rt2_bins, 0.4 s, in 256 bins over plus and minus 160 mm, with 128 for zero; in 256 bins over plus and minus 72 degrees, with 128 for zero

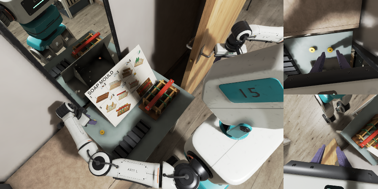R 305 -295 1086, 0 0 -100, 70 71 0, 48. L 592 411 904, 4 -21 -98, 98 22 0, 48. Base. Camera 114 339 1856, 39 -25 -89, -62 -78 -5

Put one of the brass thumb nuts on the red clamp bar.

0 128 128 128 128 128 128 159 128 128 127 128 128 128 160 128 128 128
